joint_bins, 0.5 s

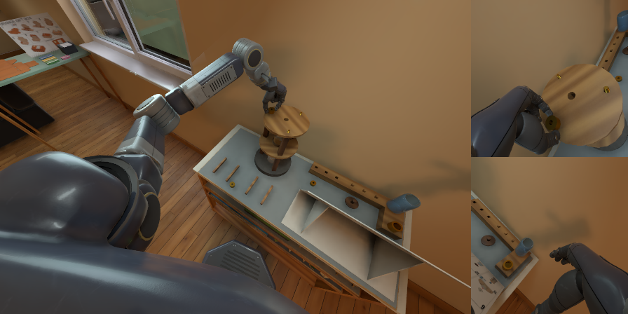R joints 86 57 -37 83 61 -95 -30, 392 -572 301, 0 0 -100, 100 0 0, 96, tips 15 -12 123, 21 106 124, 4 106 125, -13 107 122, -28 104 102. L joints 28 79 -65 70 74 -72 -7, 624 96 325, 0 0 -100, -74 68 0, 15, tips 14 -25 124, 16 -67 125, 7 -45 69, -10 -42 62, -21 -41 56. Torso joints 654. Base. Head 23 55. Camera 100 27 724, 53 23 -82, 39 -92 0

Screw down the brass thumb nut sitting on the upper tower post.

128 128 128 128 128 128 128 255 128 128 128 128 128 128 128 128 128 128 128 128 128 128 128 128 128 128 128 128 128 128 0 125 120 127 131 136 126 128 128 128 128 128 128 128 128 128 128 128 128 128 128 128
